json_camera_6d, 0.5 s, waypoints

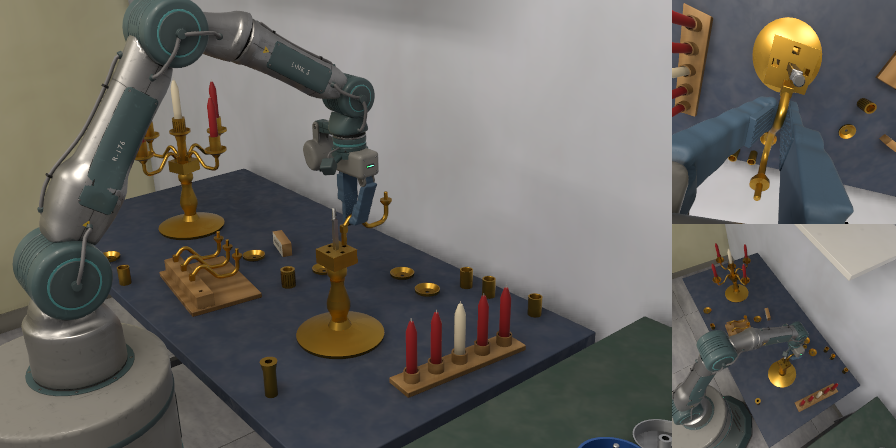R 32 -9 1562, 4 92 39, -62 -28 74, 9. Base. Camera 841, -5 -92 -39
{"arm": {"position": [0.032, -0.009, 1.562], "rotation": [-0.787, 0.267, -0.557, -0.616, -0.282, 0.736], "gripper": 0.009}, "base": [0.000, 0.000, 0.000]}

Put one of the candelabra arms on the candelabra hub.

{"arm": {"position": [0.032, 0.002, 1.567], "rotation": [-0.787, 0.268, -0.556, -0.616, -0.282, 0.736], "gripper": 0.000}, "base": [0.000, 0.000, 0.000]}
